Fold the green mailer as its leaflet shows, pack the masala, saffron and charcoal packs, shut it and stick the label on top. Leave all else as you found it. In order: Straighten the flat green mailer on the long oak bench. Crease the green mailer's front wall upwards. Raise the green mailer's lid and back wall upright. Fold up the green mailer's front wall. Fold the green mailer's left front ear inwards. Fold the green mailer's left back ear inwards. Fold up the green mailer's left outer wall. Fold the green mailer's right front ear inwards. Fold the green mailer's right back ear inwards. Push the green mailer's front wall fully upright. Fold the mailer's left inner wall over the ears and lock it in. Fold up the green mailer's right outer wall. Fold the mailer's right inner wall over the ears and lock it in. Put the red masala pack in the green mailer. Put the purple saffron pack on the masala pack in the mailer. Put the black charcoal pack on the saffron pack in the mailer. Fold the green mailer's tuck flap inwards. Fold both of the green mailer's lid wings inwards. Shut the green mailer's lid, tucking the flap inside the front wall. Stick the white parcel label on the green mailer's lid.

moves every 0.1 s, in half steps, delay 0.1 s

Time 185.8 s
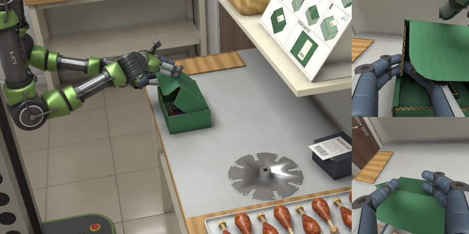C533 R478706642576546546548509413040t500471645i512528646m488528647e368691561 L472727657598517510510499401000t500493640i512479645m488478646e334689671

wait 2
Lt500491494i500507498m500511496
L500500500t500500501i500501500m500501500
L499500504t500502500i500499500m500499500
L497500506t500503500i500498500m500498500
L491498507t500503499i500497500m500497500
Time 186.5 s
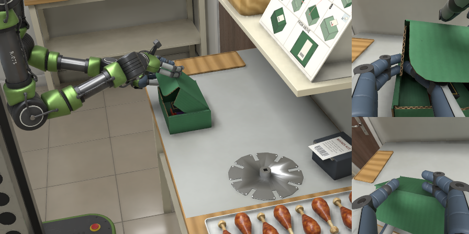C533 R478706642576546546548509413040t500471645i512528646m488528647e368691561 L472727658598517510510499401000t500495641i512478645m488477646e334689671

L477498504t500514502i500492501m500492501
L444500495t500529503i500486501m500487501
L409502485t500532503i500490501m500490500
L386502480t500520502i500496501m500496500
L383498473500504498500i500502500m500502500
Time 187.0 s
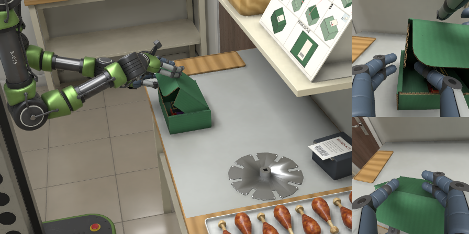C533 R478707642576546546548509413040t500471645i512528646m488528647e368691561 L465727657598518510510499401038t500521644i512466646m488466647e327687671

L403490462501516494500i500505500m500505500
R496502497 L431482448499528492500i500506500m500506500
R494508499499500508500 L459474441500536490500m500505500
R492516499496500514500 L476472435500540488500
R488520498495500517500 L487472431502542488500
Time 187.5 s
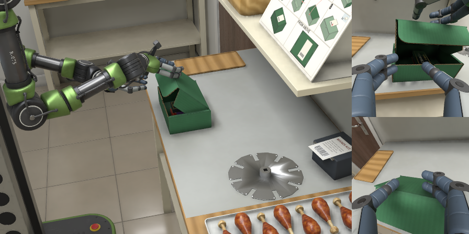C533 R477707642575547546548509413040t500471645i512528646m488528647e368691561 L446725649599514497497498400041t500529645i512471647m488470647e313682674

R486522496495502517500 L496472426502542488500
R486520496495500517500 L507472418500542490500
R488518498495500517500 L516472413497540491500
R488516498495500515500 L514480435499530494500
R488514498496500514500 L508490463
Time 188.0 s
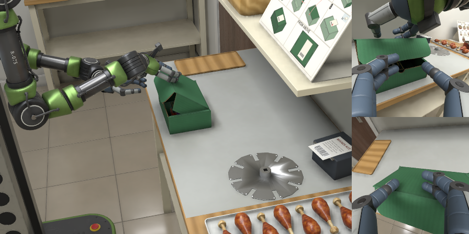C533 R475712641568559544546512412040t500471645i512528646m488528647e369691561 L446718630594506465465500406040t500529645i512472647m488472647e320685674

R488510498
R492504499 L497498495
L496498499
Rm500500499
hold
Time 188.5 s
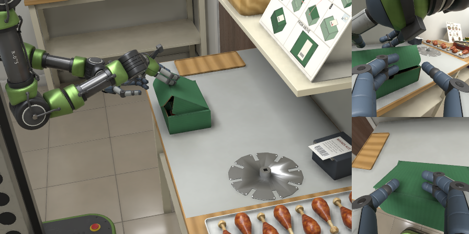C533 R473714641565563543546513412040t500471645i512528646m488528647e369691562 L447717627592505461461500408040t500529645i512472647m488472647e321686674

hold
hold
L518506503500502500500
Rm500500501 L536514504
L548526506
L546534505500502500500
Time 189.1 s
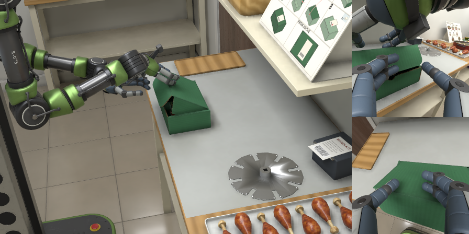C533 R473714641565563543546513412040t500471645i512528646m488528646e369691562 L450719628592505460460500408040t500529645i512472647m488472647e326687673

L543536507
L541532507
L534522505
R496502499 L526514504
R490512496500502500500 L512510502
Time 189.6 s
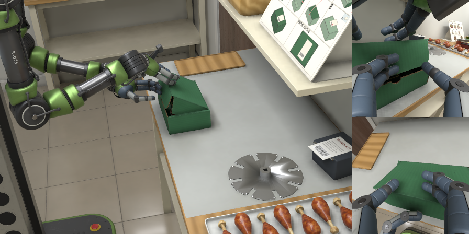C533 R473714641565563543546513412040t500471645i512528646m488528647e369691562 L459725629591505460459500409039t500529645i512472647m488473646e335689672

R485522494500504500500 L500514500m500498500
R479532493 L488514498
R479536493 L479514495m500497501
R483532495 L461508492
R488522496m500502500 L445500489
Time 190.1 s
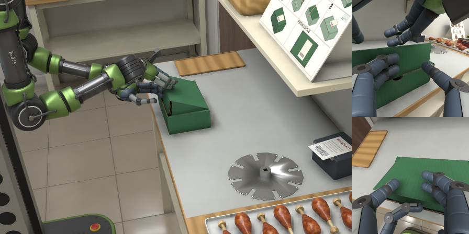C533 R470719640566563542544512411039t500471645i512528646m488527647e366691560 L458728629591505460460500409040t500529645i512472647m488472647e335689672

R492514499 L431492489m500501500
R494512499 L427486488
R494512499 L445488491
R494516497m500502500
R492524497
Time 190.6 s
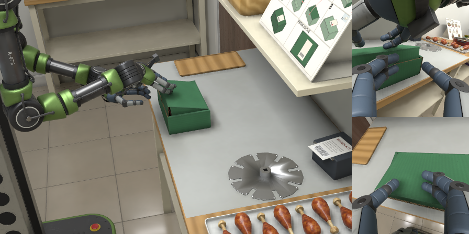C533 R469722640566563542544512411040t500471645i512528646m488528646e365691559 L446727627591505460460500409040t500529645i512472647m488472647e324687674

R494528497
R494528499m500502501
R494524499
R496522499
R498518500
